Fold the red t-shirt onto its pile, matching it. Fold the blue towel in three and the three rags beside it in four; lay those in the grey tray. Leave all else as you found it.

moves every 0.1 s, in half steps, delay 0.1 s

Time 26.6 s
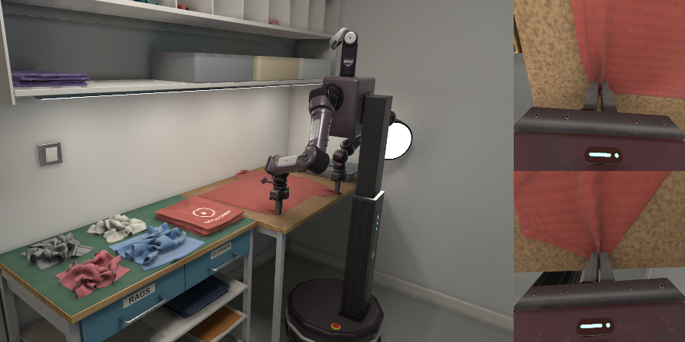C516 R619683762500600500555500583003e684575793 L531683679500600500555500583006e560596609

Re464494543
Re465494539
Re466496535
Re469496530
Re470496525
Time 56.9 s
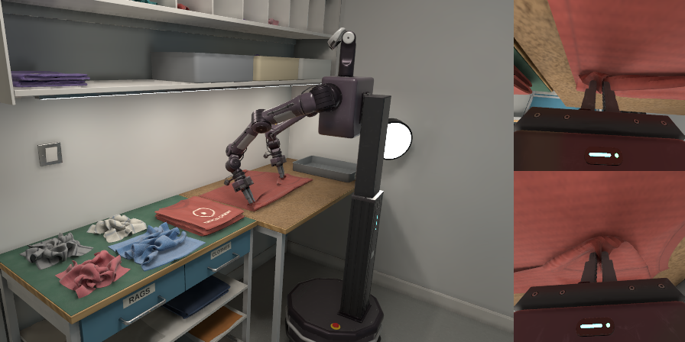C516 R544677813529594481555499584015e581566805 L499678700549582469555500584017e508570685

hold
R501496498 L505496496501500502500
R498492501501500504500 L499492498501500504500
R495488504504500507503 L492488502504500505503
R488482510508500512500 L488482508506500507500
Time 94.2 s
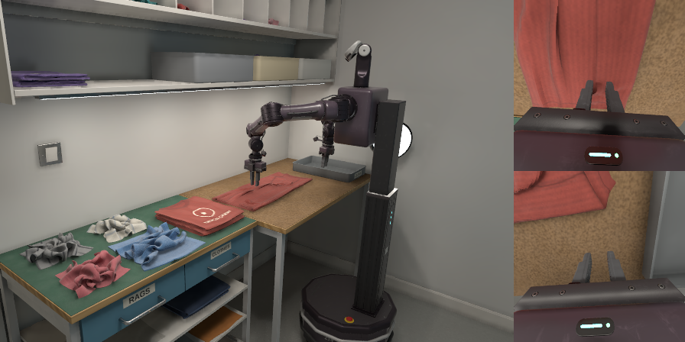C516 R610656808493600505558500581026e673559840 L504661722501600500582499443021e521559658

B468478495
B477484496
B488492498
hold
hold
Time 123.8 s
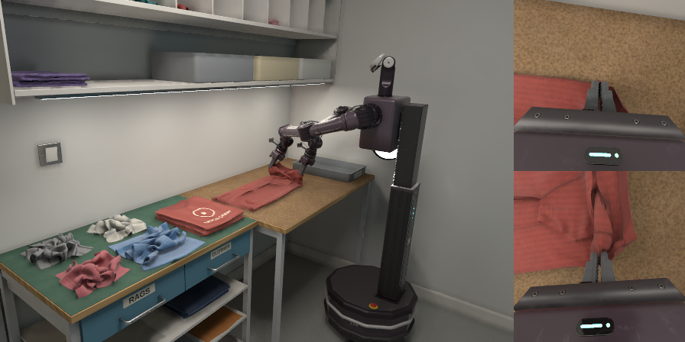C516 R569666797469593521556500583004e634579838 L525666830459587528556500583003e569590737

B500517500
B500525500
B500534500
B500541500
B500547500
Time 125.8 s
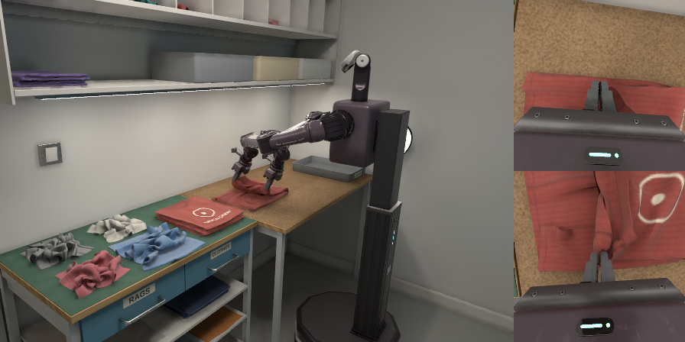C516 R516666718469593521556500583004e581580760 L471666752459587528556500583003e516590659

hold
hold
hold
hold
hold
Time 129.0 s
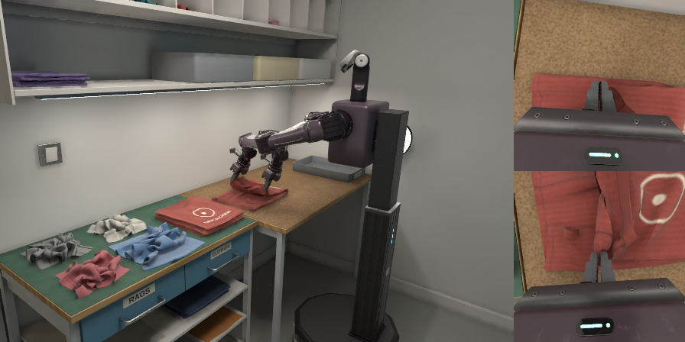C516 R514666716469593520557501582004e578580755 L469666749458587528556501583003e513590655

B499535502
B499523501
hold
hold
hold
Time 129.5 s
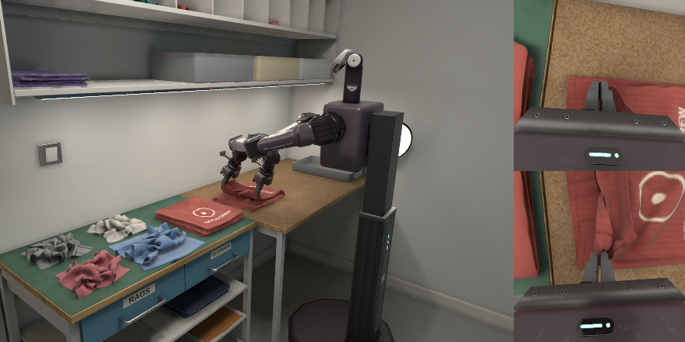C516 R504666700469593522556499583004e570580743 L459666733459587529556499583003e504590642

hold
hold
hold
hold
hold
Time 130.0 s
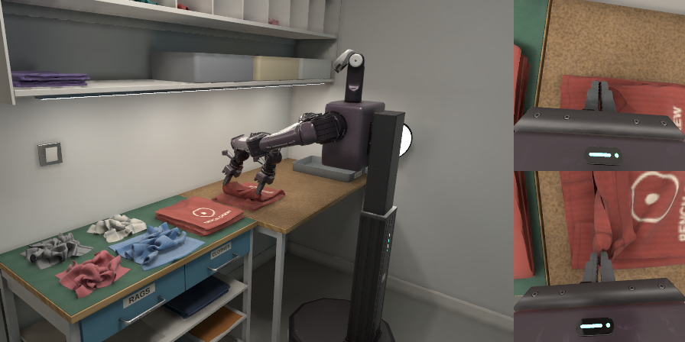C516 R505666702469593521556500583004e570580743 L460666736459587528556500583003e505590643

hold
hold
hold
hold
hold
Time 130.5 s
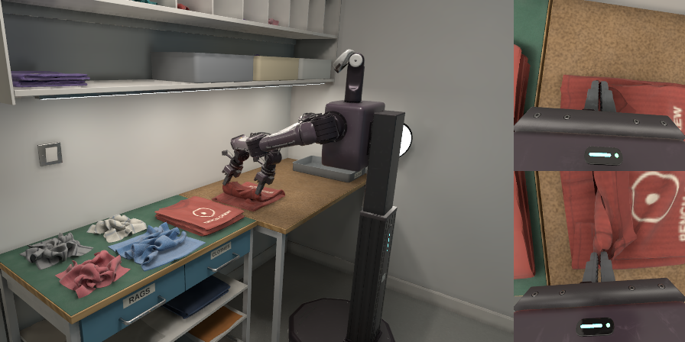C516 R505666703469593521556500583004e570580743 L461666736459587528556500583003e505590643

hold
hold
hold
R501502497 L501500496502502499500
R501506497 L497504491504502499500
R501508497 L495510487505504496500
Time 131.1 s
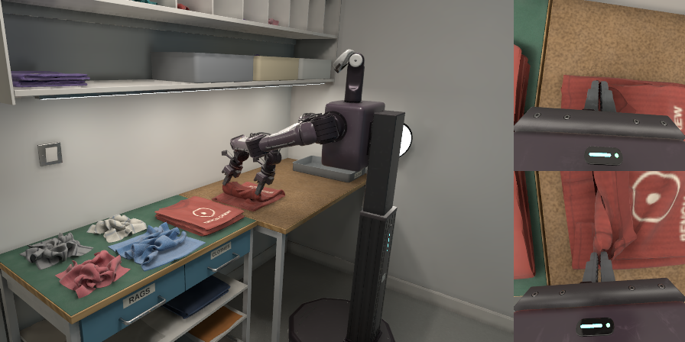C516 R505667702469593521556500583004e570580743 L460666735459587529557499582003e504590642

R501512496 L495512485507506496500
R499514496 L492514484509506495500
R499516496 L490516484511506494500
R499516496 L490516482511506494500
R501516496 L492516482509508495500
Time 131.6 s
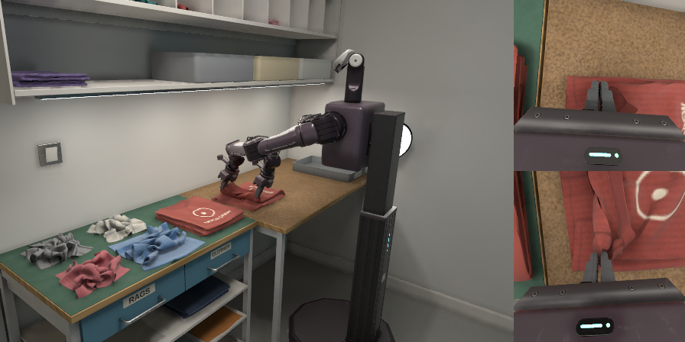C516 R504671701469593521557500582004e570582742 L457670731465586537560490579003e502593635

R501516496 L492512484509506495500
R501512496 L494510487507504496500
R501508497 L497508491505504496500
R502504499 L499504492
hold
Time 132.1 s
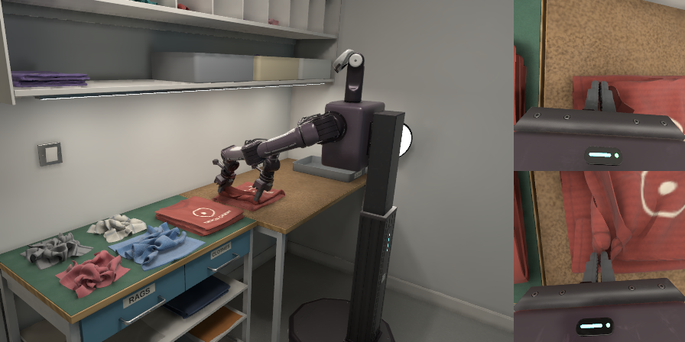C516 R503674700469593521556500583004e569584740 L455674728471585544563482575003e501595629

L502498499
hold
hold
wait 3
L501498497
hold
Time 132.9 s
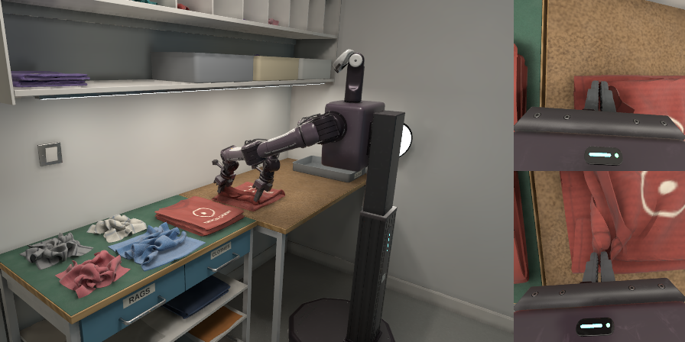C516 R503675700469593521556500583004e569584740 L454674728471585544564482575003e501595628

hold
hold
R502502499 L502498499502502499500
L501500497505504496500
R503504497 L501504496507506496500
R502506495 L500504494509506495500
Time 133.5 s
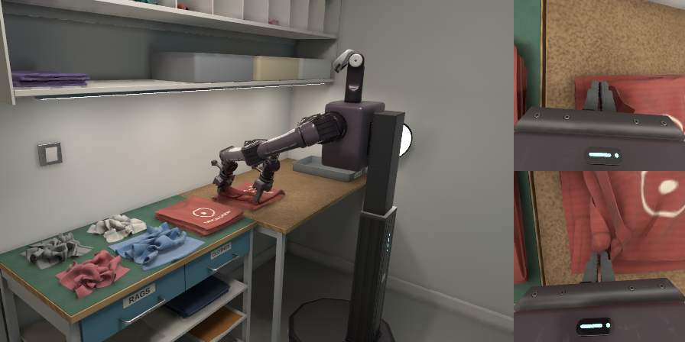C516 R503675700469593521556500583004e569584740 L454675727474584547565479573003e501595627

R503506497 L498504494511506494500
R501504497 L498502494509506495500
R501502497e502516495 L501502496505504496500
R504502499e506520498 L501500497504502499500
Re504512499 L502500499502502499500
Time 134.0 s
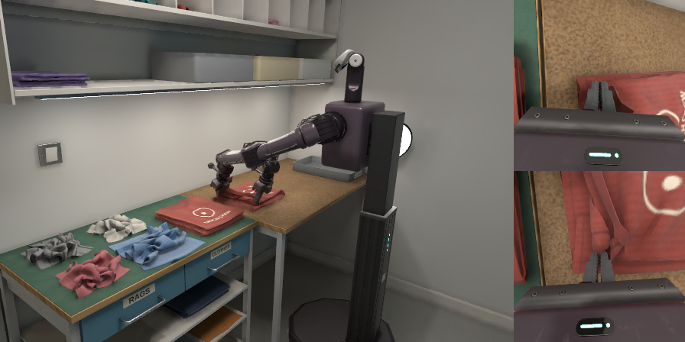C516 R503677699469593521556500583004e569586739 L453676726480582554567471569003e501596624

hold
hold
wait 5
R502498499e510526499
Re523556499
Re530568496
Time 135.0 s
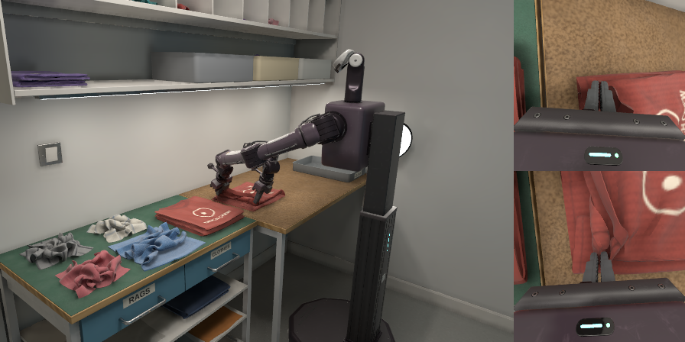C516 R503677699469593521556500583004e571590739 L453676726481582554567471568003e501596624

Re533568491
Re535566484
Re535564478
Re533558474
Re535554471
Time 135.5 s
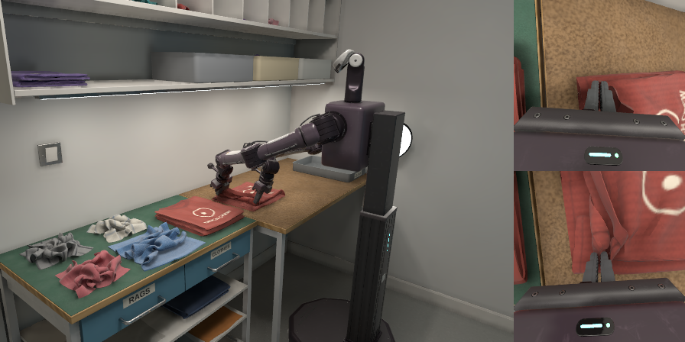C516 R503677699469593521556500583004e580608736 L453676726480582554567471568003e501596624

Re536552469
Re535548467
Re534542469
Re533534474
Re531528479
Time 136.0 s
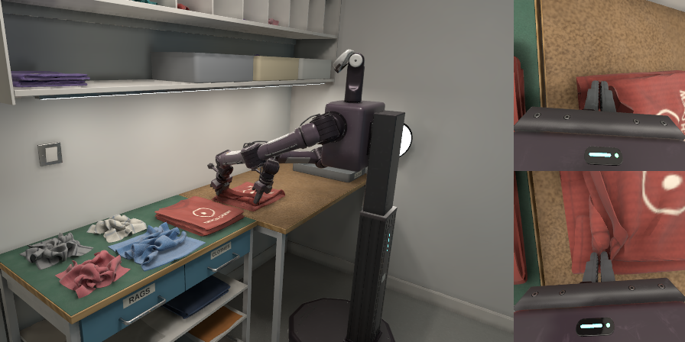C516 R503677699469593521556500583004e590623727 L453676726481582554567471568003e501597624

Re528524484
Re527520486
Re526516489
Re522514490
Re519512493
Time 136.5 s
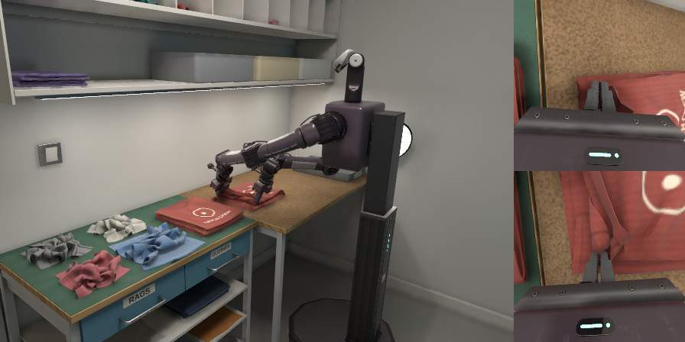C516 R503677699469593521557500582004e599630721 L453676726480582554567471568003e501596624

Re517510494
Re516508492
Re512506492
R501500497503500501524 L503496497500500500523
R498498494 L500496494
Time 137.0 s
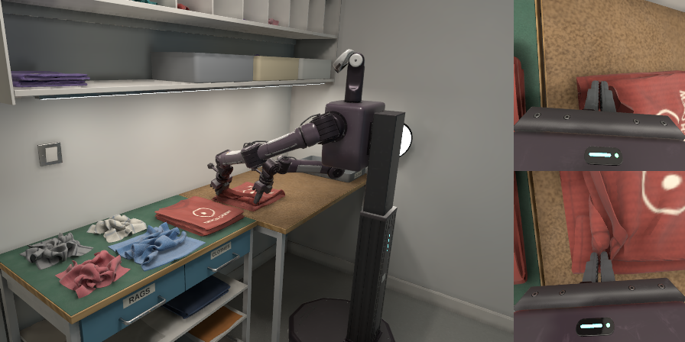C516 R503677699469593521556500583004e604633719 L453676726480582554567471568003e501596624

R495498491500500500500 L497498492
R496498489 L497498491
R497498492 L497496492
hold
R502498499 L504498499
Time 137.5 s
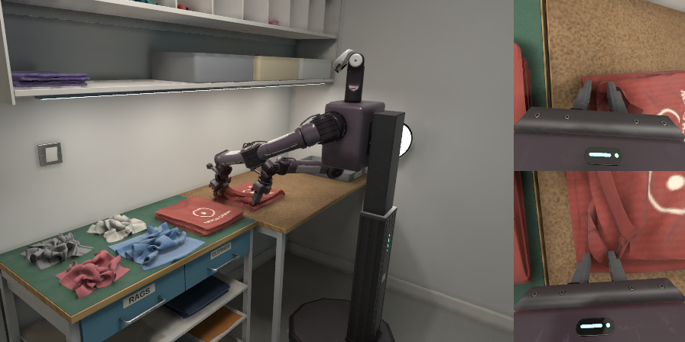C516 R502677697469593521556500583028e602632718 L452676724481582554567471568026e500596623

hold
R501498497 L501498496
R497498492 L497498491
R493498486 L492496482
R487498479 L486496473
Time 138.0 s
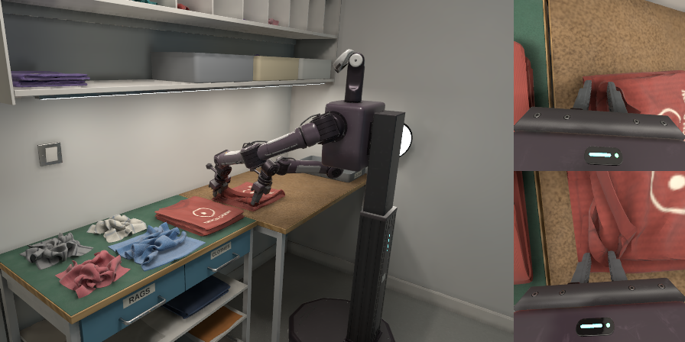C516 R501677696469593521556500583028e602632718 L451676723481582554567471568026e500596622

R488496479 L483492470
R493488479499500503500 L484484472497496503500
R499478485495498504500 L490472476492494507500e490480489
R508466491493496504500 L493460481486492509500
R515462495495498504500 L497456486486490509500
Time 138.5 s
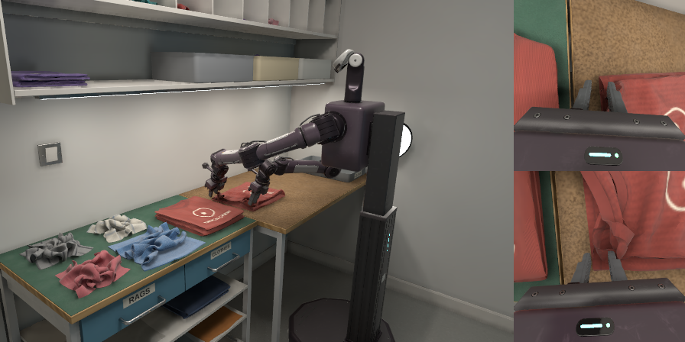C516 R498674691468593520556502583028e599631715 L446673716477583552566474570026e498594617

R518464498495498504500 L501458491486490509500
R526468502 L502466493487492506500
R534472505 L506474500491496503500
R541474507 L510482505492498501500
R543476508 L510482505492496501500
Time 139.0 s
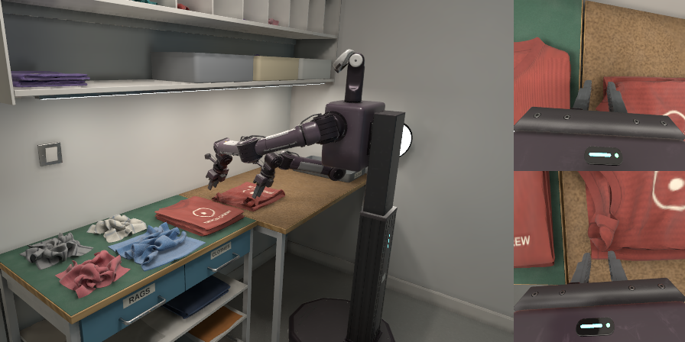C516 R504665691465592516554506584028e605634714 L446663713468586540562487577026e496589617

R543476508 L510482505492496501500
R542476507 L510482505492496501500
R541476507 L510482505494496500500
R541476509e530508500 L510482503494498500500
R543476508e530506500 L510482503492498501500
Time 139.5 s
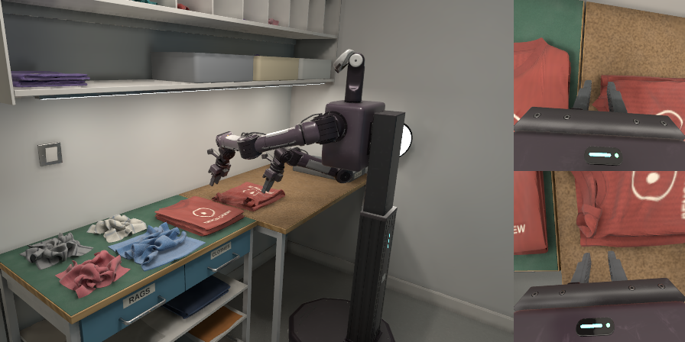C516 R515659693465592516554506584028e614637713 L448659715467589532559493580026e496586622

R542476507e528506497 L508482506492496501500
R539478508e526504495 L508484504492496503500
R534482507e522504497 L510486503494498502500
R527484505e518504496 L507488502496498499500
R520488502 L504490501
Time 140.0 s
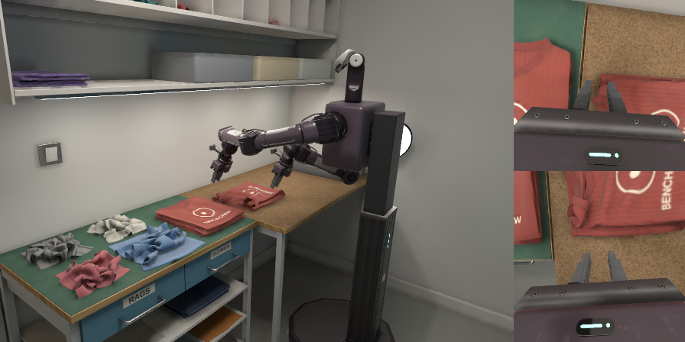C516 R526653694465592516554506584028e622639713 L450655716465590526557499582026e497584627

R513494502 L504494501498498501500
hold
hold
hold
hold
hold
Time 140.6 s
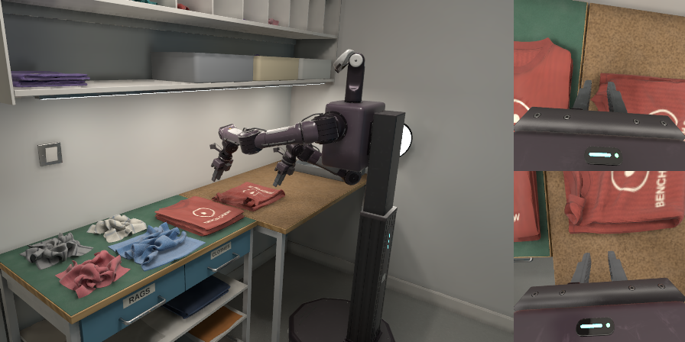C516 R528651695465592516554506584028e624639713 L450654716465591524556500583026e497583628

hold
R499498498
hold
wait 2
R504494501 L504492499
R504482501e501482497 L504480499e500478506
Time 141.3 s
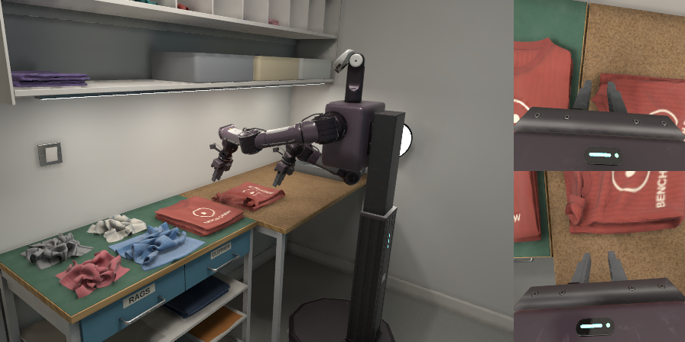C516 R528651695465592516554506584028e623639713 L450654716465591524556500583026e497583628

R502466499e499464498 L502464499e501462508
R502460499e500456500 L503458501e503458508
R502466499e499466498 L504466501e503466508
R502480499e499480498 L504478499e502480506
Re499494498 L502492499
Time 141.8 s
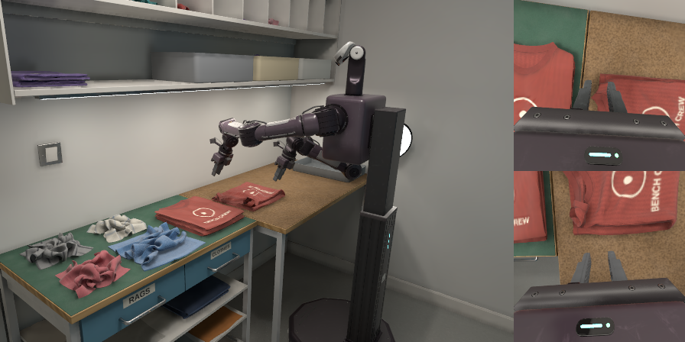C516 R528643695465592516554506584028e624631713 L450646716465591524556500583026e497574628

hold
hold
hold
hold
B500498502
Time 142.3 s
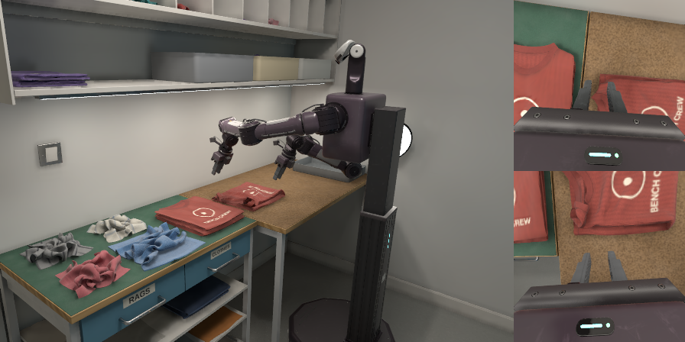C516 R528643695465592516554506584028e624630713 L450645716465591524556500583026e497574628

B500492507
B499483514
B499474521
B499467527
B499460532
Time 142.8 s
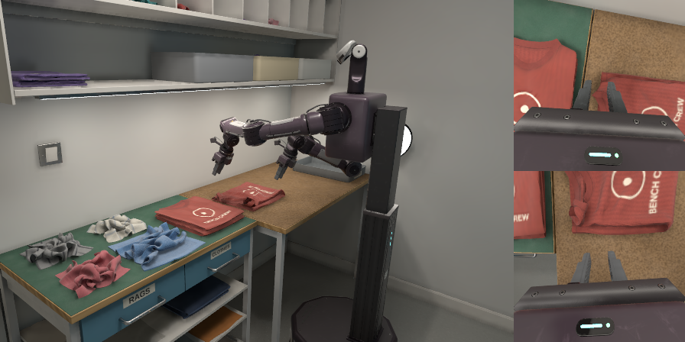C516 R530643697465592514550506586028e625630718 L451645714464591522552500585026e502574629

B498453538
B499447543
B499443547
B499439550
B499436553
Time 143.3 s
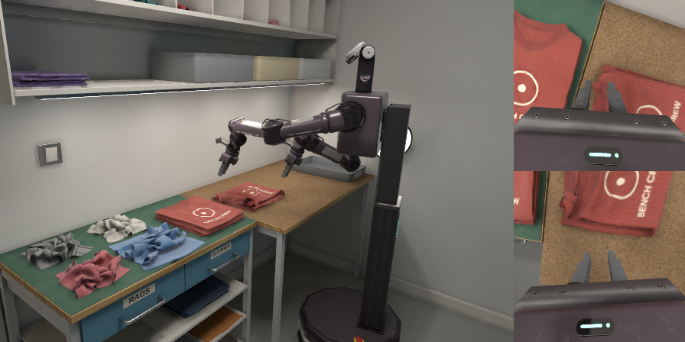C516 R539643707463592508536506593028e629630741 L458645711461591516538500593026e520574635

B500434554
B500433555
B499433555
B499434554
B499436552
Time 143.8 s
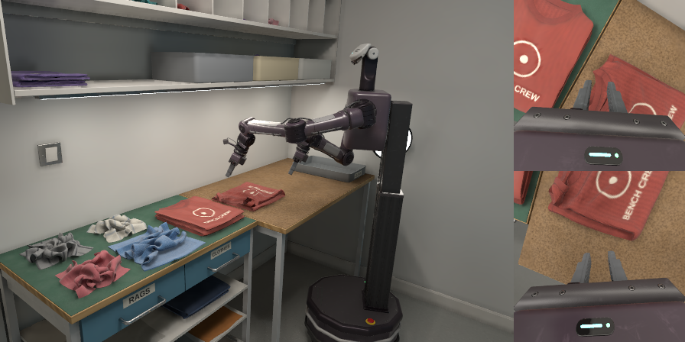C516 R547643721462592500515506599028e628630773 L468645709458591507517500598026e544574647

B500439550
B499444547
B499449543
B499454538
B499460532
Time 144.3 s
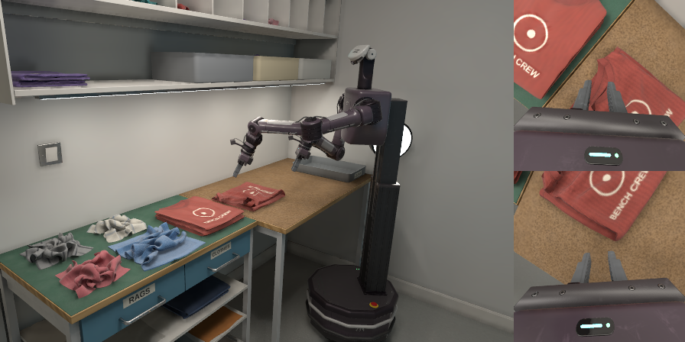C516 R552643735462592493497506600028e621630801 L476645708458591499499500600026e563574661

B499468526
R503498499500500500500 B499476520
B499484514
B499492507
hold
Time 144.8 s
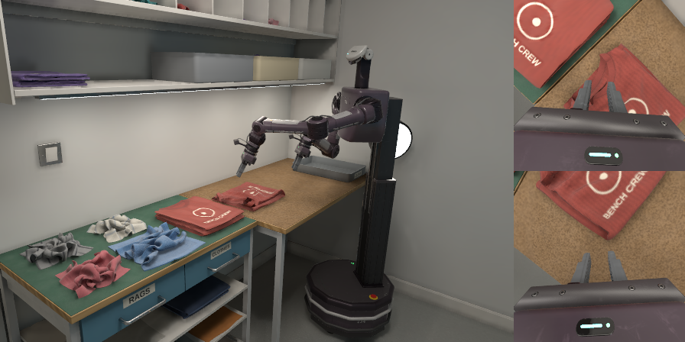C516 R553642741463592490489507599028e616630815 L480645708458591496491500600026e571574670

hold
hold
hold
hold
hold
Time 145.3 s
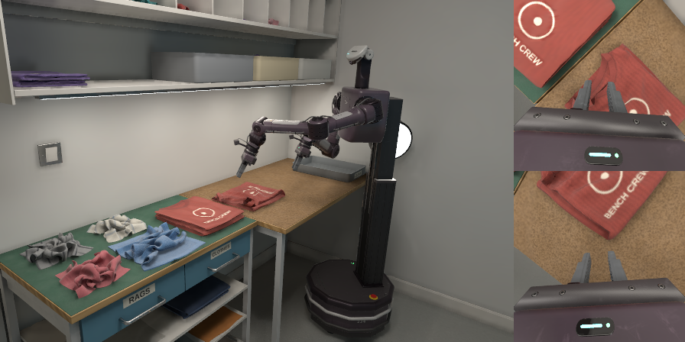C516 R553642740463592490489506599028e616630815 L480645708458591496491500600026e571574670

R499500504502498501500
R487504506506494502500
R475508510509488503500
R462512516513482505500
R450516524519476505500
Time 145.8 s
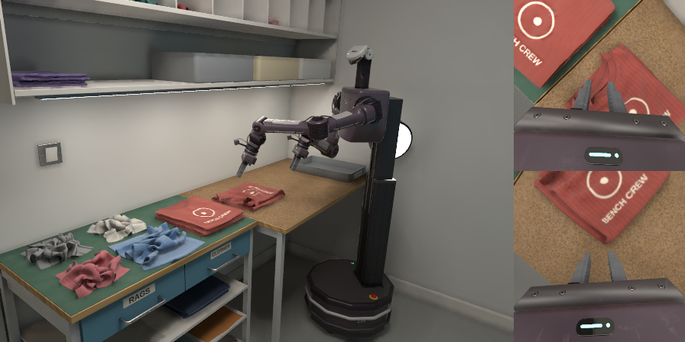C516 R549644742462592493482501598028e615630815 L480645708458591496491500600026e571574670

R439518531524470505500
R429518536526464503500
R420520543529460502500
R417522550530456500500
R415520556530452498500
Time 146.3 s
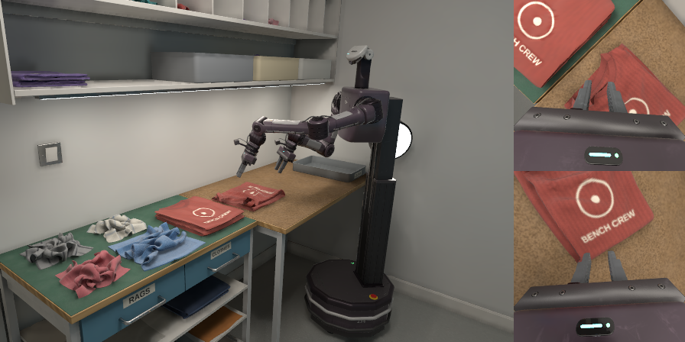C516 R530650752461592503452477584028e608628814 L480645708458591496491500600026e571574670

R414520560532448495500
R417518563533444491500
R426518562530440488500
R434518559526438486500e456478499
R442516553523438485500e458478499
